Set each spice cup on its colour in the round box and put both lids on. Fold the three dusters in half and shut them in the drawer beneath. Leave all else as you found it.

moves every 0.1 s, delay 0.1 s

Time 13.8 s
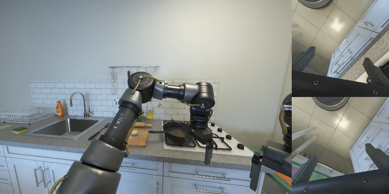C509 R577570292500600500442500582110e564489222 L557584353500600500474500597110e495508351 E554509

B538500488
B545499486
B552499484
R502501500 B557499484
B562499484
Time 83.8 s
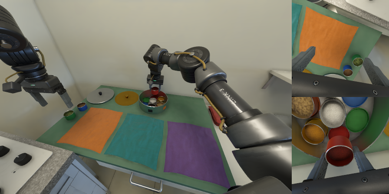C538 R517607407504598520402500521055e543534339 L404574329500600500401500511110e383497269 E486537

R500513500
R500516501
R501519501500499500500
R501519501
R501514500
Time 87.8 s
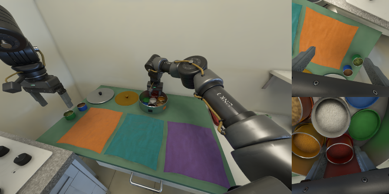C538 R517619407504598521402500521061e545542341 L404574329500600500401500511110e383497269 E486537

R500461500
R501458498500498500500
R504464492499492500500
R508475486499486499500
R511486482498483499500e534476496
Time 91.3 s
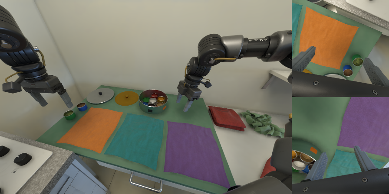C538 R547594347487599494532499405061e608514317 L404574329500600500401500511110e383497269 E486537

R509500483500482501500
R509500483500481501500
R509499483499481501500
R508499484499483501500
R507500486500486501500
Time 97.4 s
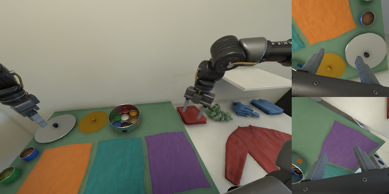C538 R555594333488598487575500434061e616515311 L379592319501600500411501546071e367507261 E486537

L467523487500513501500
L467523487500514501500e480521487
L469522487500514500500e480523487
L471521488500512500500e485518488
L475517490500510501500
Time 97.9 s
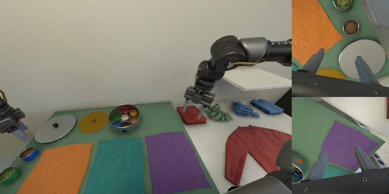C538 R555594333488598487575500434061e616515311 L362604313501600500425501566071e356518254 E486537

L481513492500508501500
L487509495501506500500
L494505497e495507496
Le497505499
hold
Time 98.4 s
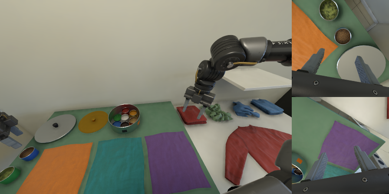C538 R555594333488598487575500434061e616515311 L355609310500600500433500574071e352523250 E486537

hold
hold
hold
L494515496500503500500
L489531492499505500500e490523497
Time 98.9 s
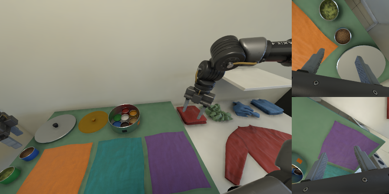C538 R555594333488598487575500434061e616515311 L355610310500600501433500574071e352523250 E486537

L486540490499506500500e487531496
L487536491500505500500e488530494
L492522494500504500500e493519496
L498508497
hold
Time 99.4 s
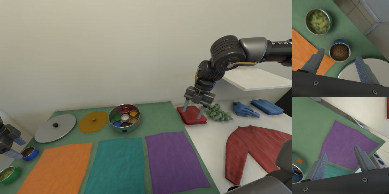C538 R555594333488598487575500434061e617515311 L349625306500600499440501580071e348535249 E486537

hold
hold
hold
L500503500
L500505500
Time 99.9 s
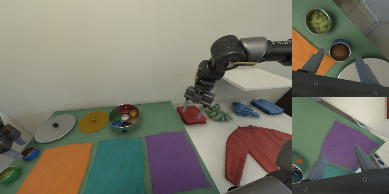C538 R555594333488598487575500434061e617515311 L349625306500600499440501580071e347536249 E486537

L500510500
L500513500
L500516500500499500500e496515499
L500515500
L500515499
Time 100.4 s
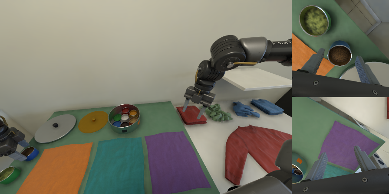C538 R555594333488598487575500434061e616515311 L349632306500600499439501579071e346540249 E486537

L500514500501500501500
L500512500
L500508500
L500504500
hold
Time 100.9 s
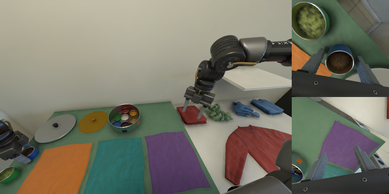C538 R555594333488598487575500434061e616515311 L349638306499600500439500579071e346544250 E486537

hold
hold
L500500500500500500497
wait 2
L500499500500500500497
hold
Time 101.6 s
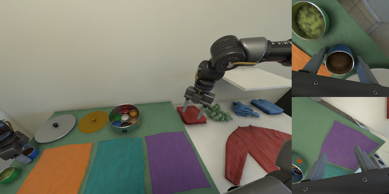C538 R555594333488598487575500434061e616515311 L349638306499600500439500579068e346544250 E486537

L500500500500500500497
hold
L500500499500500500497
hold
L500499500500500500497
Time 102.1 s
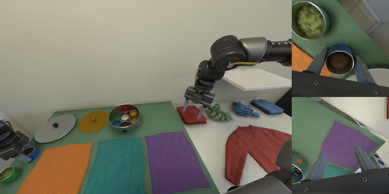C538 R555594333488598487575500434061e616515311 L349638306500600500439500579059e346544250 E486537

hold
L500500500500500500497
hold
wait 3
L500495500
L500490500
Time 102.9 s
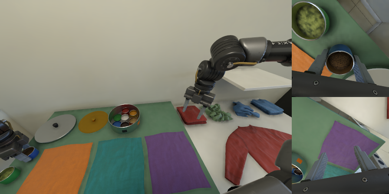C538 R555594333488598487575500434061e616515311 L349638306500600500439500579055e346544250 E486537

L500482500
L501476500
L501470500
L501467500500500499500
L504467502e504481498
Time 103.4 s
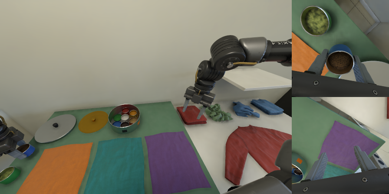C538 R555594333488598487575500434061e616515311 L349628306499600500439499579055e346540248 E486537

L508468504
L516475507
L524482511
L529491514
L531497515
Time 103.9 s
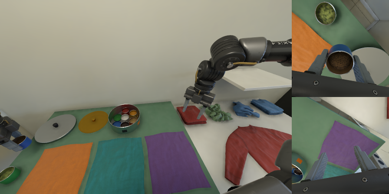C538 R555594333488598487575500434061e616515311 L355614309500600500439500579055e349532250 E486537

L531500514
L532499514e512490519
L531499514e515486520
L531499514e515489520
L531500514e514494520
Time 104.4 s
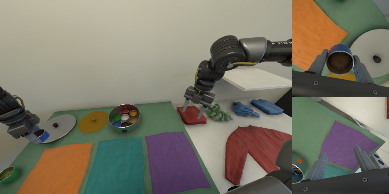C538 R555594333488598487575500434061e616515311 L373613317500600500439500579055e356527262 E486537

L531500514
L531500514
L531499514
L531499514
L531500514
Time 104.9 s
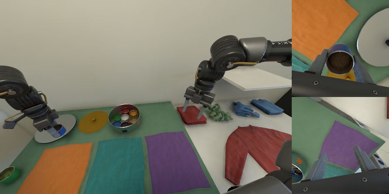C538 R555594333488598487575500434061e616515311 L388613324500600500439500579055e363526271 E486537

L531500514
L531499514e520496520
L531499515e522496520
L531499515e522498520
L532500514e522499519
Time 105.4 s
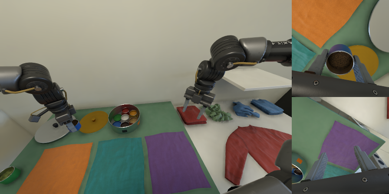C538 R555594333488598487575500434061e616515311 L405613331500600500439500579055e373524282 E486537

L531499514
L531500514
L531500514
L531500514
L531499514
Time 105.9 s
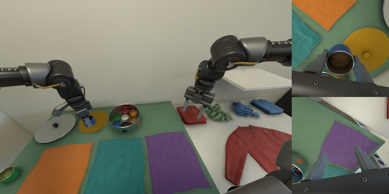C538 R555594333488598487575500434061e616515311 L423613339500600500439500579055e388525293 E486537

L531499514
L531499514
L531500514
L531500514e531500513
L531502514e532500512
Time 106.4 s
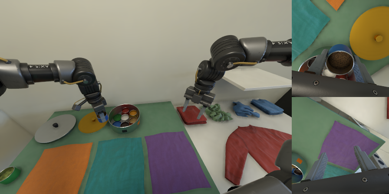C538 R555594333488598487575500434061e616515311 L439613346500600500439500579055e403526301 E486537

L529504513
L519512509
L509519504
L502519501
L500514500
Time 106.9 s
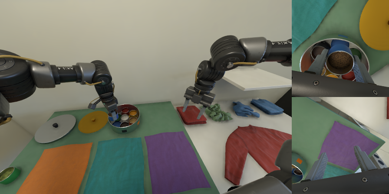C538 R555594333488598487575500434061e616515311 L449617351500600500439500579055e411529305 E486537

L499507500
L500502499
hold
hold
L499503500
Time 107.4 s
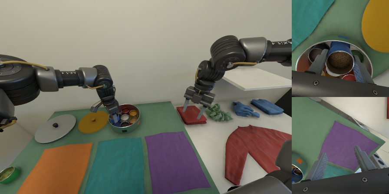C538 R555594333488598487575500434061e616515311 L449621351500600500439500579055e411532306 E486537

L500508501
L500514501
L501517501
L501519500
L500519500
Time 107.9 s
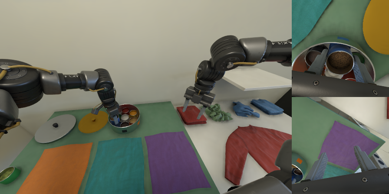C538 R555594333488598487575500434061e616515311 L450628351500600500439500579055e412537307 E486537

L500515500
L500511500
hold
hold
hold
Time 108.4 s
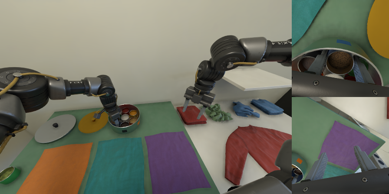C538 R555594333488598487575500434061e616515311 L450634351500600500439500579055e412541308 E486537

L500500500
hold
L500501500
L500502500
L500503499
L500503499
L500503500
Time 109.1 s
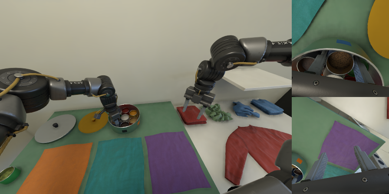C538 R555594333488598487575500434061e616515311 L450634351500600500439500579055e412541308 E486537

L500503500
L500503500500501501500
L500503500
L500503500
L500503499
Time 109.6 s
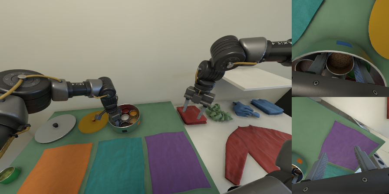C538 R555594333488598487575500434061e616515311 L450636351500600500440500580055e413543309 E486537

L500503499
L500504499
L500500500
hold
L500499500
hold
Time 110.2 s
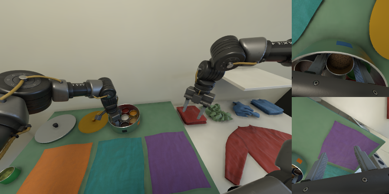C538 R555594333488598487575500434061e616515311 L450637351500600500440500580055e413543309 E486537

hold
hold
L500500500500500500506
hold
hold
hold
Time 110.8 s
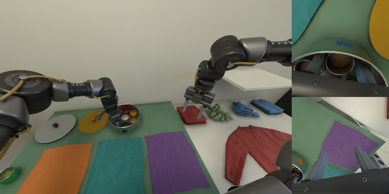C538 R555594333488598487575500434061e616515311 L450637351500600500440500580061e413543309 E486537

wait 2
L500493500
L500486499
L500476500
L499469499
L498462499
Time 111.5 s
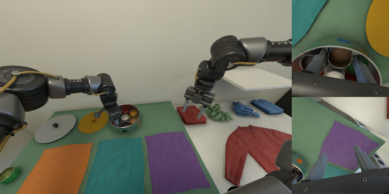C538 R555594333488598487575500434061e616515311 L450630351500600500440500580061e412540308 E486537

L495460496500501500500
L484468489500504500500
L473480481500508500500e470481484
L465491477500510500500e463486481
L462497476500510500500e461491480
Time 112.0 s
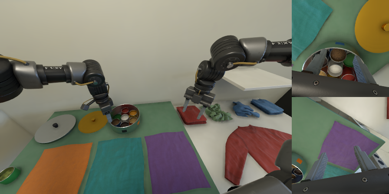C538 R555594333488598487575500434061e616515311 L442614346499600501446499584061e404528302 E486537

L462500475499511500500e461495479
L463500475499511500500e463495478
L464501475499511500500e464496476
L463501474500511500500e465498475
L462500474500510500500e466498473
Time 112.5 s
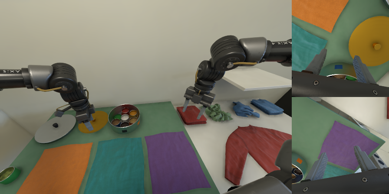C538 R555594333488598487575500434061e616515311 L422614333500600500464500593061e385524291 E486537

L462500475500510500500e468498472
L462501475499511500500
L463502475499511500500
L463503475500511500500
L463504475500511500500
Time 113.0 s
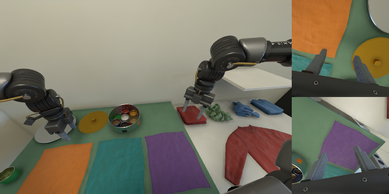C538 R555594333488598487575500434061e616515311 L402615320500600500483500599061e367525276 E486537

L462504475500511500500
L463504476500510500500e479504468
L463505476500510501500
L463506476500511501500
L462507475499511500500
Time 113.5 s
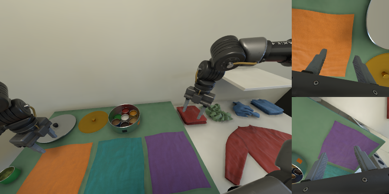C538 R555594333488598487575500434061e616515311 L383617308500600501502499600061e354527259 E486537

L463507476499511500500
L462508476500511500500
L463507476500511500500e487510467
L463507476500511501500e489510468
L464507477500511501500e491511471
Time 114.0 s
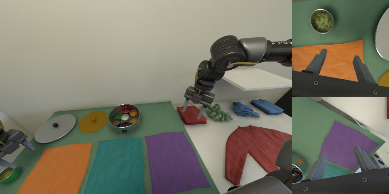C538 R555594333488598487575500434061e617515311 L363621295501600500522500597061e345534241 E486537

L467507478500510500500
L471506482500509500500
L478505486500506501500
L485502491500504501500
L493501495
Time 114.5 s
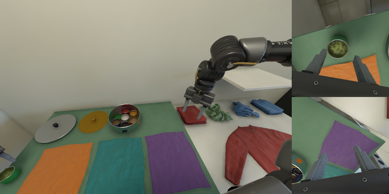C538 R555594333488598487575500434061e617515311 L348624286500600501537499593061e342540228 E486537

L498500498500501500500
L500500500
hold
L500501500500500500510
L500503500
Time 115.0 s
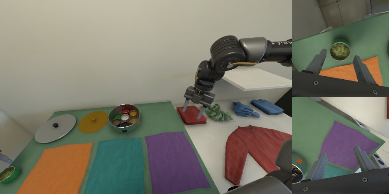C538 R555594333488598487575500434061e616515311 L347625285500600501538499592061e341541226 E486537

L501506500
L501510500
L500514500
L500516500
L500516500499500501500
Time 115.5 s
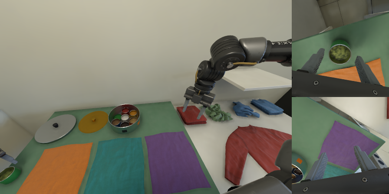C538 R555594333488598487575500434061e616515311 L347630285500600500538499592071e341542227 E486537

L500516500e499509505
L500516500
L500513500
L500508500
L500504500
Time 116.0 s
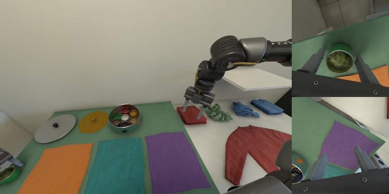C538 R555594333488598487575500434061e617515311 L347637285500600500538501592071e341546229 E486537

hold
hold
hold
L500500500500500500497
hold
hold
